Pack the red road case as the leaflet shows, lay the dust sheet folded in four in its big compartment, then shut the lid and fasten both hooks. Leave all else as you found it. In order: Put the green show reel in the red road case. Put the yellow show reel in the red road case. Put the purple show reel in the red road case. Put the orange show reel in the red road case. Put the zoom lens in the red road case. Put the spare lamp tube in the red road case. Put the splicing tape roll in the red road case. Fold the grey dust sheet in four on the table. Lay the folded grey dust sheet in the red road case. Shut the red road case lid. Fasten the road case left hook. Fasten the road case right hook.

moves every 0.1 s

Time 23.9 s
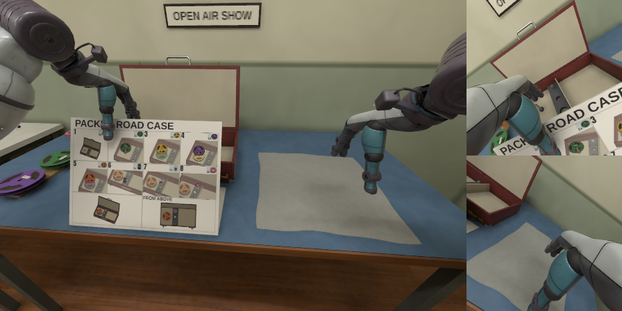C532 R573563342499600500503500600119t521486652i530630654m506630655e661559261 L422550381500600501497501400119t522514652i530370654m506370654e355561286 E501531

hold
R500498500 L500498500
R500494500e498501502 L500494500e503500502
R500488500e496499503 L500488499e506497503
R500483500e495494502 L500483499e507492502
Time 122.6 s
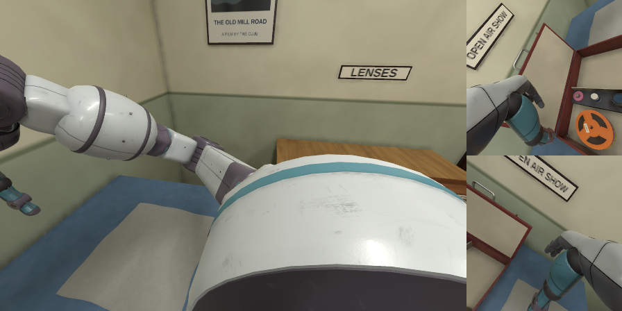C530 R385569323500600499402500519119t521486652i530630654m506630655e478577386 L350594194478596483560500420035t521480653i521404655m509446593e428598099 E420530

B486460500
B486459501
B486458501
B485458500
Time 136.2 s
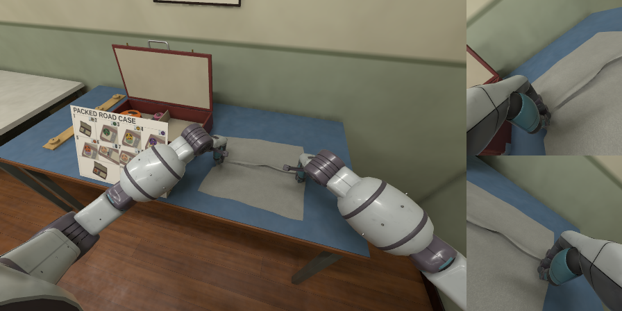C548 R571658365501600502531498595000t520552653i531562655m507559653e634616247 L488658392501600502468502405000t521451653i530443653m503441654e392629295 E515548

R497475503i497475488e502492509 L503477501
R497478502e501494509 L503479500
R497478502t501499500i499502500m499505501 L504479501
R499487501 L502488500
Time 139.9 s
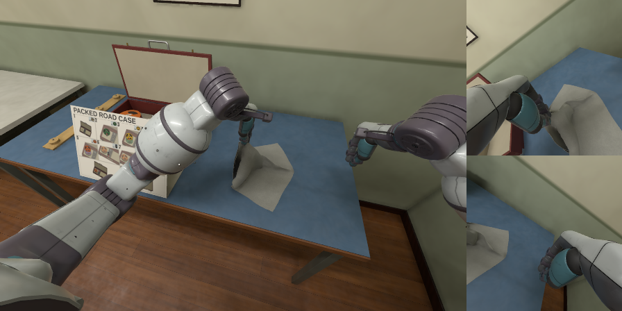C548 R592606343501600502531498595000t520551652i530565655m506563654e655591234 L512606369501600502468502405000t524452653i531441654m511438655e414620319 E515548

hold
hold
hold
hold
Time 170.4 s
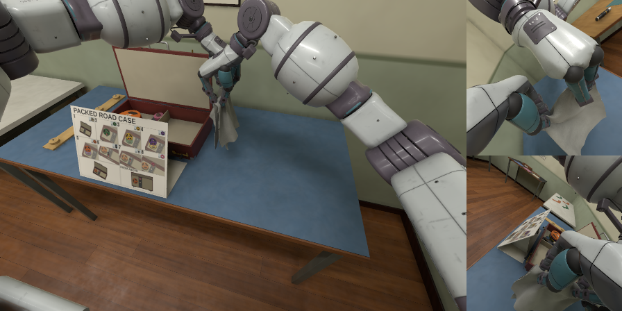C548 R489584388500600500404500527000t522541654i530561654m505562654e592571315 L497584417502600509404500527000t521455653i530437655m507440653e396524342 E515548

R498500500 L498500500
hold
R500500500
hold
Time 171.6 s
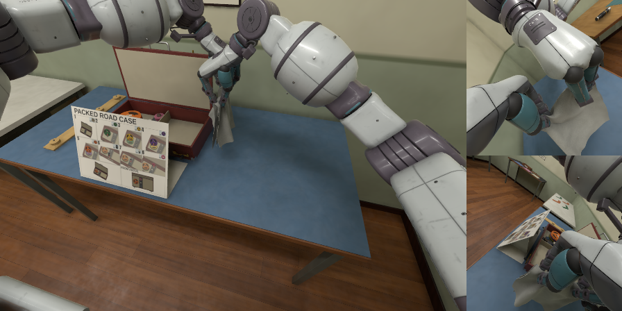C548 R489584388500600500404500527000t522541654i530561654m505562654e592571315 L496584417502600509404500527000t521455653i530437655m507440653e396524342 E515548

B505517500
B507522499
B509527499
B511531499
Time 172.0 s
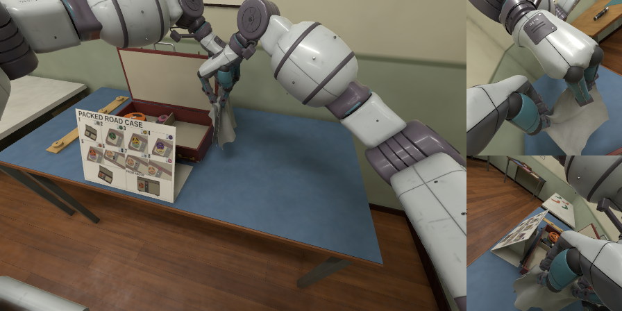C548 R489584388500600500404500527000t522541654i530561654m505562654e593571314 L496584417502600509404500527000t521455653i530437655m507440653e397524341 E515548

B511534500
B512536499
B513538499
B513539499
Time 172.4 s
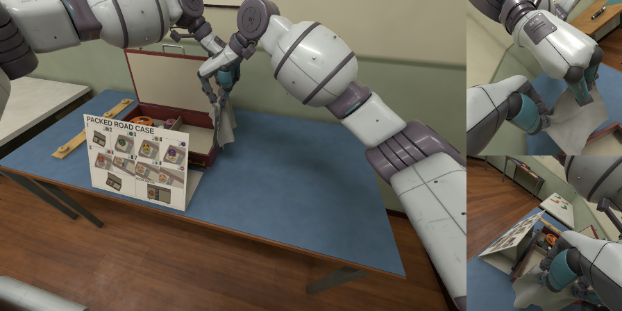C548 R489584388500600500404500527000t522541654i530561654m505562654e593571314 L496584417502600509404500527000t521455653i530437655m507440653e398524340 E515548

B513539499
B512537499
B512536499
B511533500
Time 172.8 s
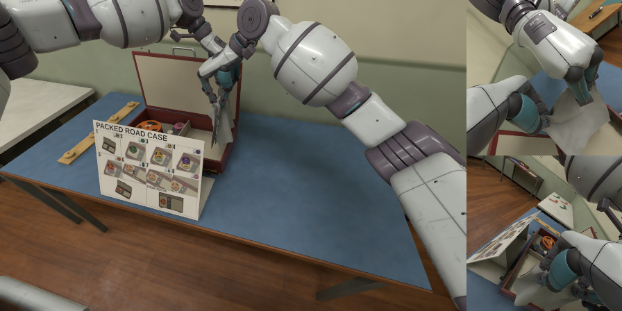C548 R489584388500600500404500527000t522541654i530561654m505562654e593571314 L496584417503600509404500527000t521455653i530437655m507440653e398524340 E515548

B510530500
B509526500
B507522499
B506517499
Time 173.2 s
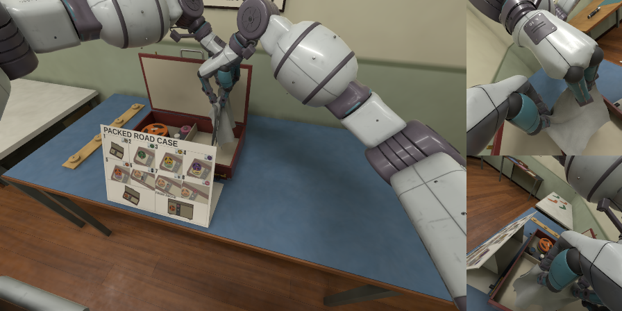C548 R489584388500600500404500527000t522541654i530561654m505562654e593571314 L496584417503600508404500527000t521455653i530437655m507440653e397524341 E515548

B504511500
B502506500
hold
hold
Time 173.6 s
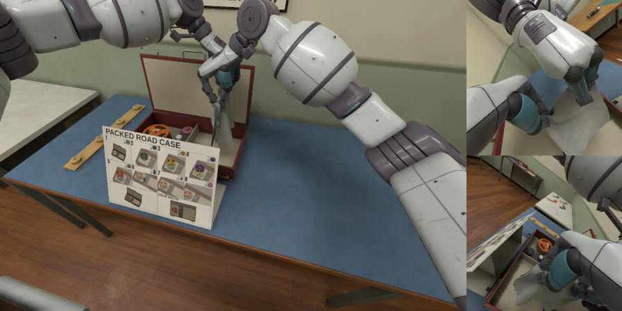C548 R489584388500600500404500527000t522541654i530561654m505562654e592571315 L496584417503600509404500527000t521455653i530437655m507440653e396524341 E515548

hold
hold
hold
hold
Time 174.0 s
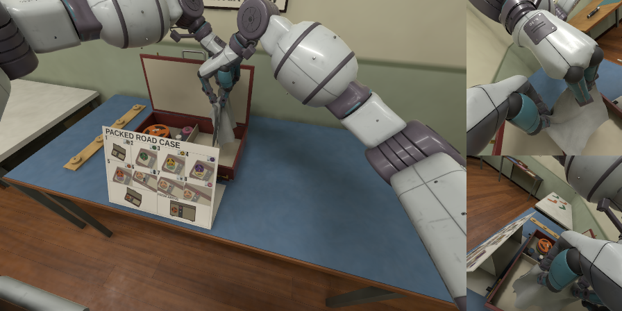C548 R489584388500600500404500527000t522541654i530561654m505562654e592571315 L496584417502600509404500527000t521455653i530437655m507440653e396524341 E515548

hold
hold
hold
hold
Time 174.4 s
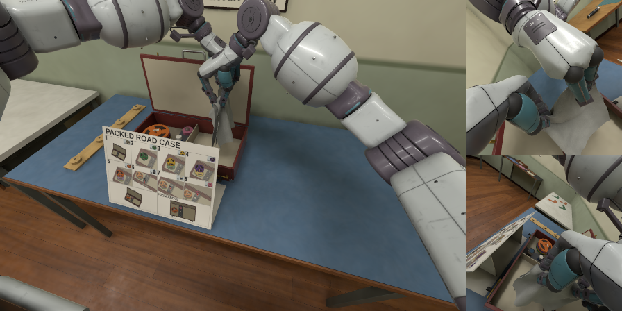C548 R489584388500600500404500527000t522541654i530561654m505562654e592571315 L496584417502600509404500527000t521455653i530437655m507440653e396524342 E515548

hold
hold
hold
hold
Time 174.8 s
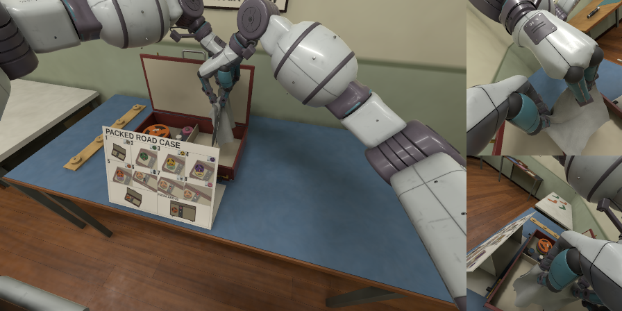C548 R489584388500600500404500527000t522541654i530561654m505562654e592571315 L496584417502600509404500527000t521455653i530437655m507440653e396524342 E515548

hold
hold
hold
hold
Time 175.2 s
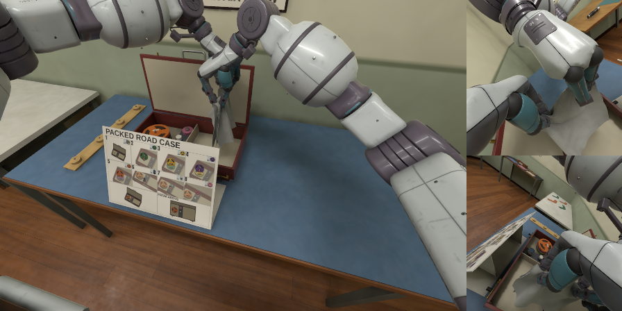C548 R489584388500600500404500527000t522541654i530561654m505562654e592571315 L496584417502600509404500527000t521455653i530437655m507440653e396524342 E515548

hold
hold
hold
hold
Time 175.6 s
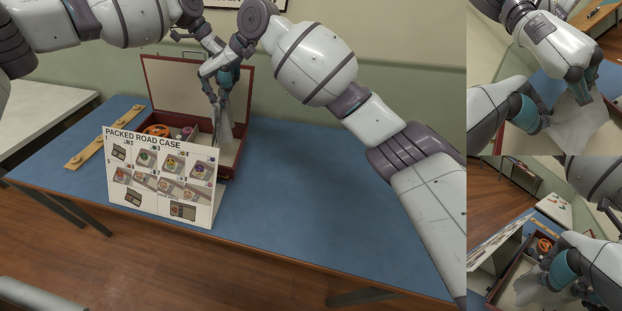C548 R489584388500600500404500527000t522541654i530561654m505562654e592571315 L496584417502600509404500527000t521455653i530437655m507440653e396524342 E515548

hold
hold
hold
hold
hold
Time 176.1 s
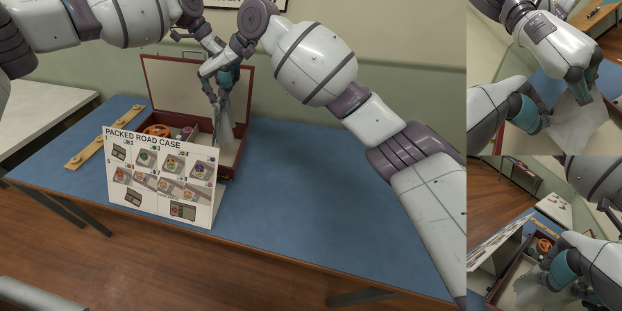C548 R489584388500600500404500527000t522541654i530561654m505562654e592571315 L496584417502600509404500527000t521455653i530437655m507440653e396524342 E515548

hold
hold
hold
R499515499 L499515499
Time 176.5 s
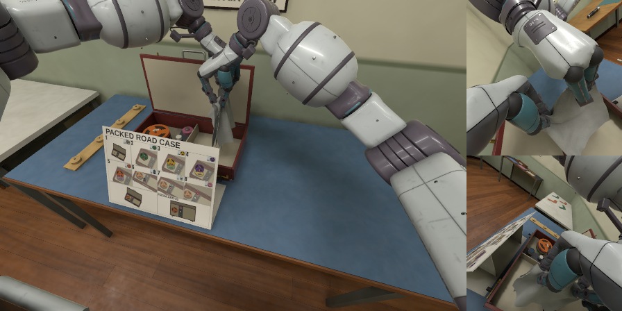C548 R489584388500600500404500527000t522541654i530561654m505562654e592571315 L496584417502600509404500527000t521455653i530437655m507440653e396524342 E515548

R498529498 L499529498
R498540497 L498540497e497516501
R499538499 L499538498e498513501
R501539497 L501538497e500513501
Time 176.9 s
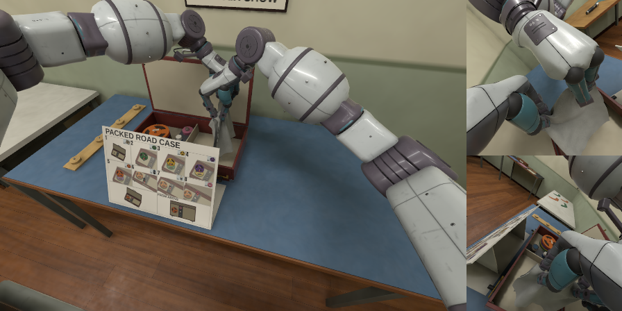C548 R488599387500600500404500527000t522541654i530561654m505562654e592579312 L496599416502600508404500527000t521455653i530437655m507440653e395530342 E515548

R504538496 L504539496
R509537496 L509537496
R511538496 L511537496
R507537499 L507536498e506515504
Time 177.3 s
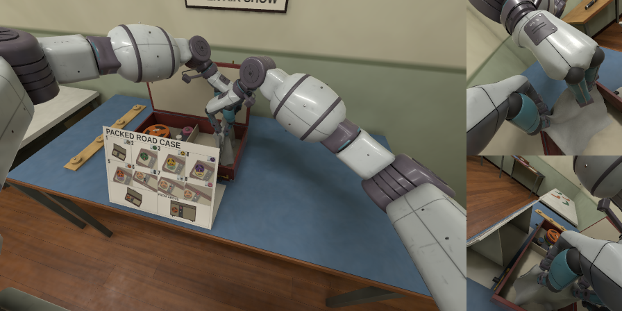C548 R491615386500600500404500527000t522541654i530561654m505562654e595588307 L499615415502600508404500527000t521455653i530437655m507440653e397538343 E515548

R498535501 L498535501e503514502
R485532504 L485533504e497515499
R475529506 L475529506e493515497
R471527507 L471527507
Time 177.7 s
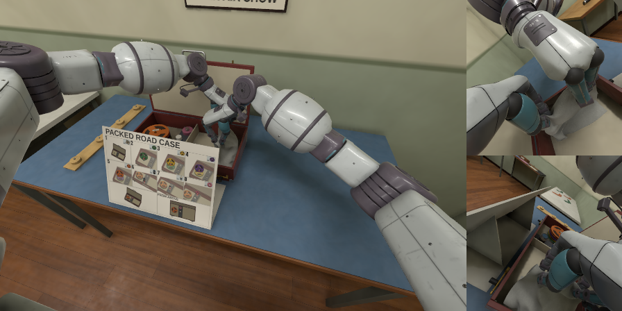C548 R485628388500600500404500527000t522541654i530561654m505562654e591594306 L493628416502600508404500527000t521455653i530437655m507440653e397543343 E515548

R471526507 L471527507
R473527507 L472526507
R473526508e475506505 L473526507
R473526508e475505505 L472526507
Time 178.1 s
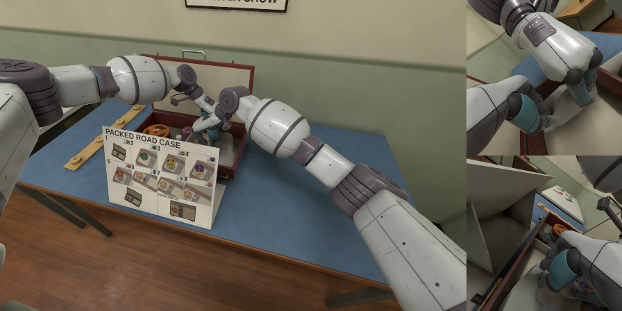C548 R473639391500600499404500527000t522541654i530561654m505562654e580597308 L482638419503600508404500527000t521455653i530437655m507440653e393550341 E515548

R472526507 L472527508
R472527507 L472527508e498512498
R472526507 L472526507e499511499
R475524506e476498505 L475523507
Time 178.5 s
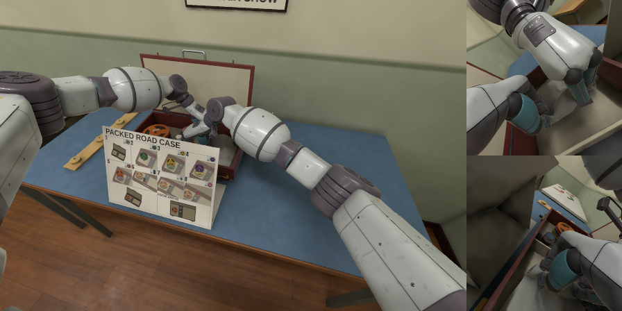C548 R462649394500600499404500527000t522541654i530561654m505562654e568599310 L470649422503600508404500527000t521455653i530437655m507440653e392555340 E515548

R479519505501500500500e483492507 L479520505500500501500
R488510504e492492505 L488512503
R496505501
L500500500
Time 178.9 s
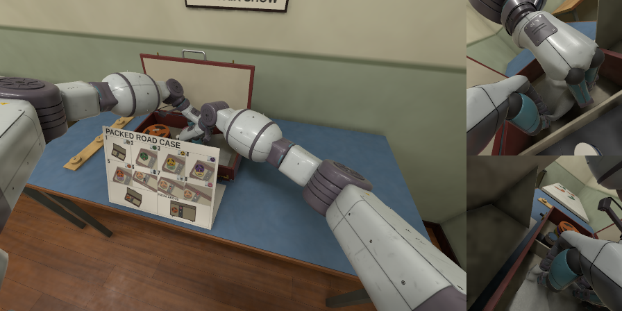C548 R458654395500600500404500527000t522541654i530561654m505562654e563597312 L466653424502600508404500527000t521455653i530437655m507440653e392558339 E515548

hold
R500500500
hold
hold
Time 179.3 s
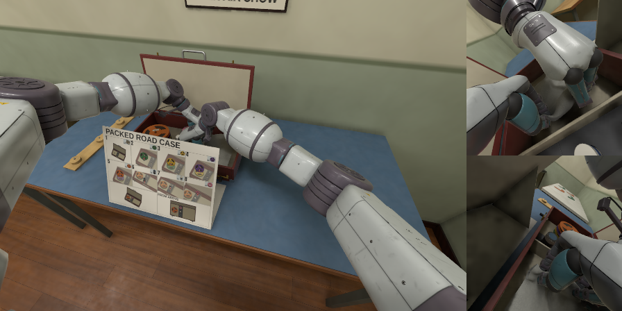C548 R458654395500600500404500527000t522541654i530561654m505562654e564597312 L466654424502600508404500527000t521455653i530437655m507440653e392558339 E515548

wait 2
Lt504471488i499518492m500504497
Lt502490496i500499498m499491500
L500499501t501508499i500487500m499481501
L500495501t501513501i501481500m499480502
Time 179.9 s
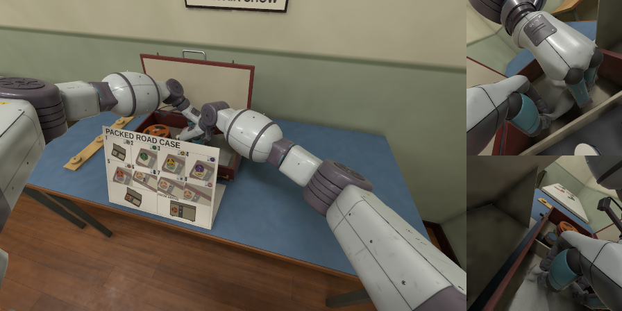C548 R458654395500600500404500527000t522541654i530561654m505562654e563597312 L466653424502600508404500527006t521455652i530430654m506427653e392558340 E515548

L500490500t501517502i500481500m500482502
L500485500t500509501i500490500m500493501
L500480500t500502500i500498500m500499500
L501470500
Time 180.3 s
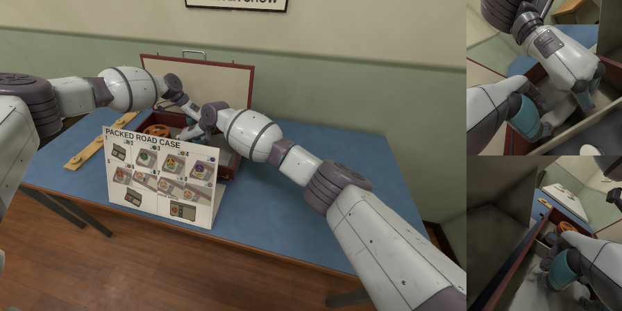C548 R458654395500600500404500527000t522541654i530561654m505562654e563597312 L466646424502600509404500527030t522467653i530417655m506417654e391556339 E515548

L500461500e491479497
L499455499e490476496
L497454496e488476494
L492454489e481477489
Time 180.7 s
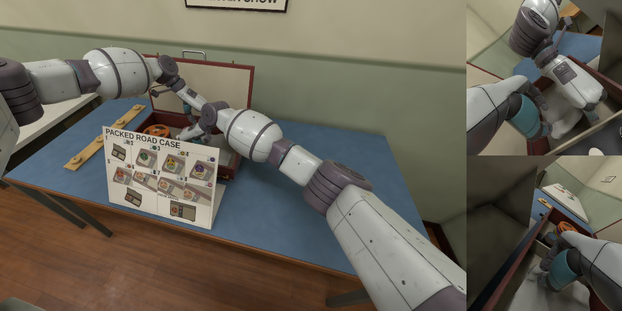C548 R458654395500600500404500527000t522541654i530561654m505562654e563597312 L465628423502600509404499527029t522467653i530417655m506417654e386547337 E515548

L485454482e473478483
L479456475e467480477
L477457470e466481475
L477460467e465484471
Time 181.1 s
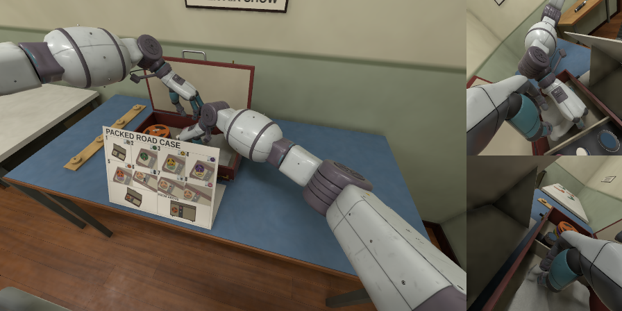C548 R458654395500600500404500527000t522541654i530561654m505562654e563597312 L457610412502600509404499527029t522467653i530417655m506417654e373538329 E515548

L478461466e468487472
L481460465e469488470
L483461464e473489472
L484462463e474493471
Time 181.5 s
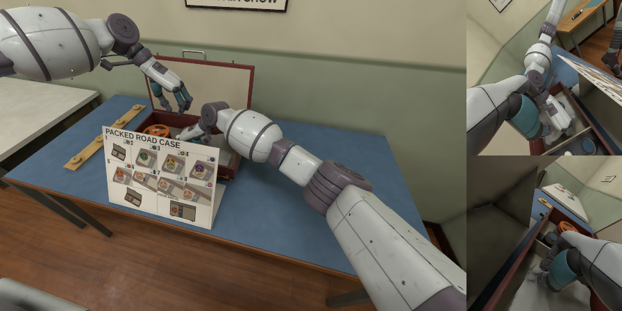C548 R458654395500600500404500527000t522541654i530561654m505562654e563597312 L449594398502600510404499527029t522467653i530417655m506417654e360533316 E515548

L483462466e476493471
L484468471
L487475478
L493487487
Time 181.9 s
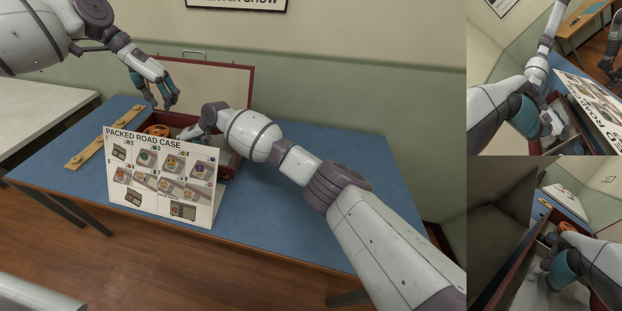C548 R458654395500600500404500527000t522541654i530561654m505562654e563597312 L443582387502600510404499526029t522467653i530417655m506417654e351531306 E515548

L498496496
hold
hold
hold
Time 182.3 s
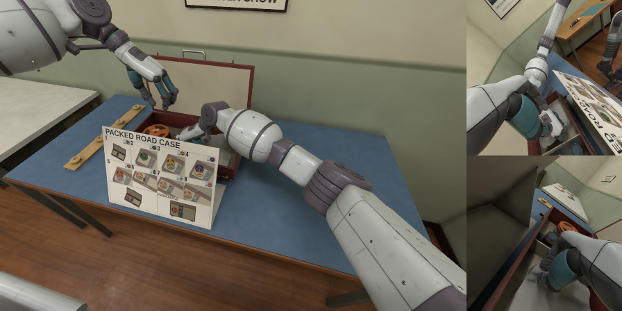C548 R458654395500600500404500527000t522541654i530561654m505562654e563597312 L443582386502600509404499527029t522467653i530417655m506417654e351531305 E515548

hold
L500499499
hold
L501500500
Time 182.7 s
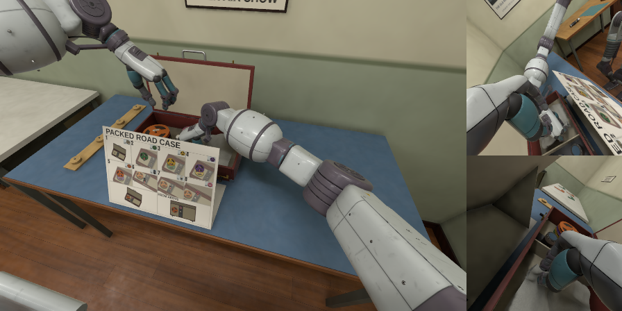C548 R458654395500600500404500527000t522541654i530561654m505562654e563597312 L443582386502600509404499527029t522467653i530417655m506417654e351531305 E515548

hold
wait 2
Rt504535486i498479490m502491495
Rt502519493i499499499m501503498e502493503
R500500500500499500500t500499498i500514500m501514500e504490505
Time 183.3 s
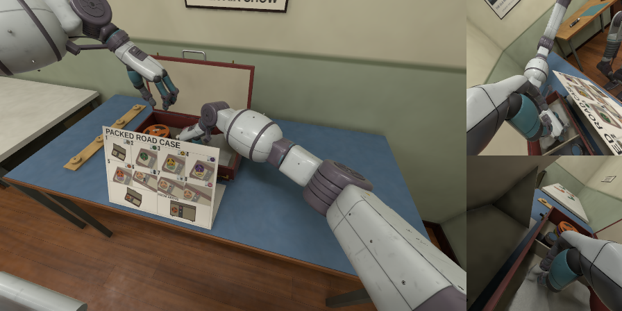C548 R458654395500600500404500527000t522542653i530562655m506563654e564596312 L443582386502600509404499527029t522467653i530417655m506417654e351531305 E515548

R500498501t500492500i500519501m500518501e504489505
R500496500t499487501i500522500m500518501e504491505
R500490500t499490501i500512499m500511500e505486506
R499484500t500497500i500503499m500509500e506482507
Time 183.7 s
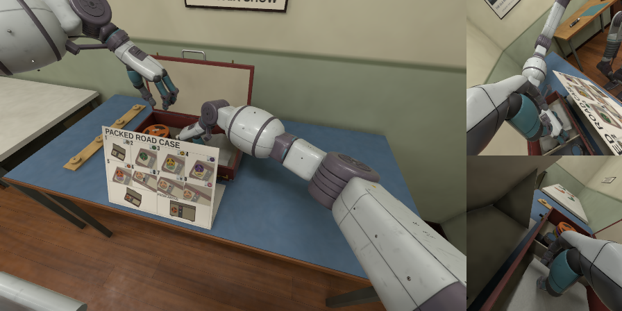C548 R458652395500600500404500526029t521534653i530584655m506581654e566591314 L443582386502600509404499527029t522467653i530417655m506417654e350531305 E515548

R498478500e505481507
R499468500m500502501e506481507
R500460500m500498500e507480507
R502455501499502501500m500497500e509479506
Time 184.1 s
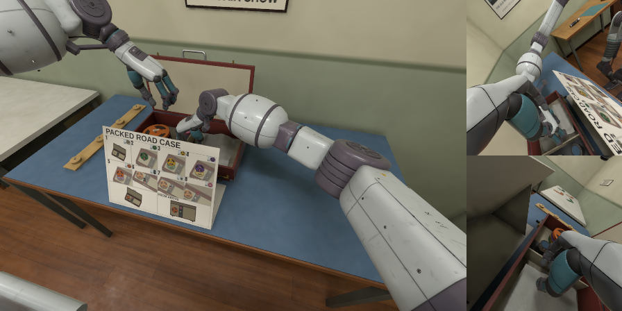C548 R458639395500600500403500526030t522534653i530583654m506585654e569583317 L443582386502600509404500527029t522467653i530417655m506417654e351531305 E515548

R503456502499506502500
R507458505498511503500
R511460508497515505500
R517462513496518506500
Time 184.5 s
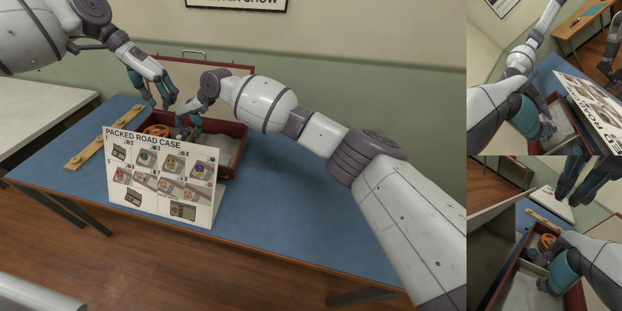C548 R460622397496600498408497539029t522534653i530583654m506583654e574577318 L443582386502600509404500527029t522467653i530417655m506417654e351531305 E515548

R520463516497518506500e522486499
R524465518497518506500e522485499
R525467518497518506500e522487498
R526468519497519506500e520489497
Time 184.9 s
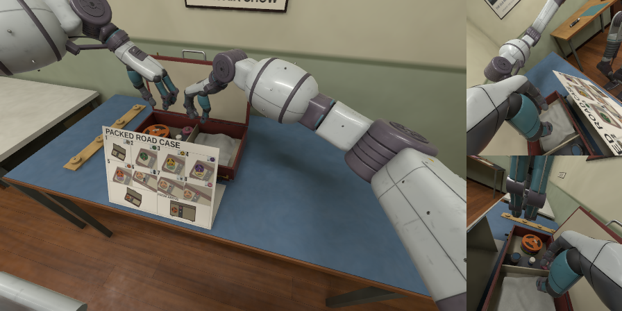C548 R469607404486599496422492562029t522534653i530583654m506583654e583571318 L443582386502600509404500527029t522467653i530417655m506417654e351531305 E515548

R524468518497518506500e518488497
R525467520497518506500
R524468520497518506500
R524468520497518506500
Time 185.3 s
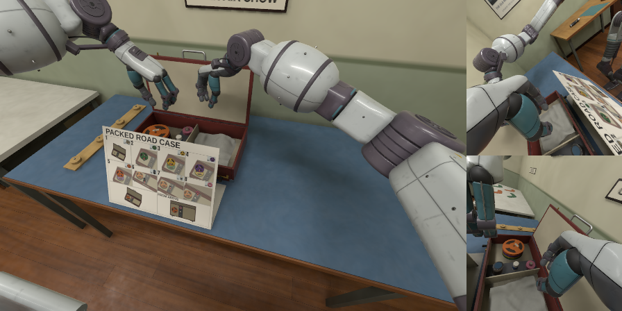C548 R479594412477597496441489580029t522534653i530583654m506583654e590566317 L443582386502600509404499527029t522467653i530417655m506417654e351531305 E515548

R523468519497518506500
R523467520497518506500
R524467521497519506500e509482500
R523468521497519506500
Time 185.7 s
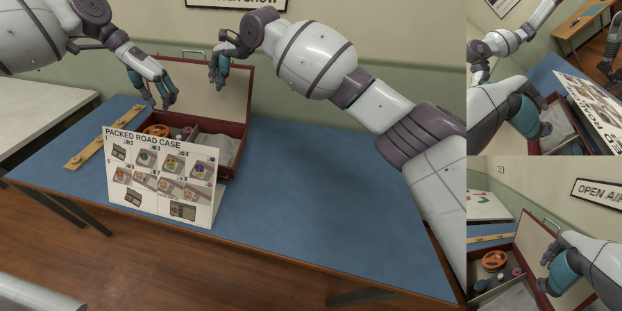C548 R488581420467594498465490593029t522534653i530583654m506583654e593561316 L443582386502600509404499527029t522467653i530417655m506417654e351531305 E515548

R524470522497518506500
R524472523497518506500
R526475525497518505500
R527480527497518505500
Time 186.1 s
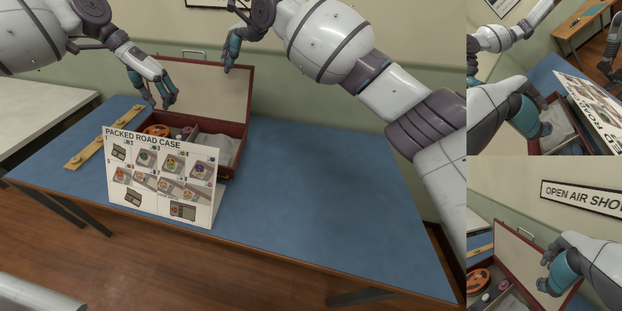C548 R498569429459591503491493599029t522534653i530583654m506583654e594555317 L443582386502600509404499527029t522467653i530417655m506417654e351531305 E515548

R528487529497518505500e498488502
R529496531497519506500e497492502
R528504530498518506500e496498502
R522518522498515505500e498507500
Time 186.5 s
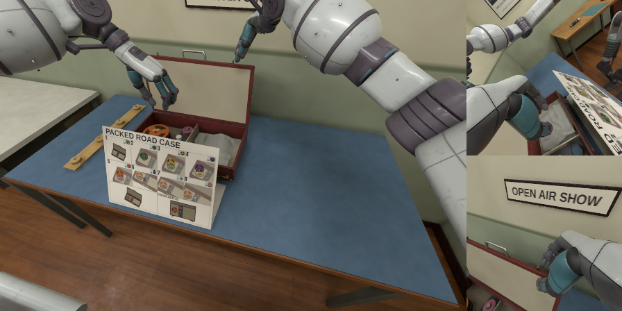C548 R510566442453588510517498599029t522534653i530583654m506583654e593551318 L443582386502600509404499527029t522467653i530417655m506417654e351531305 E515548

R514529512499511503500
R506535503500506501500
R501533497
R499521497
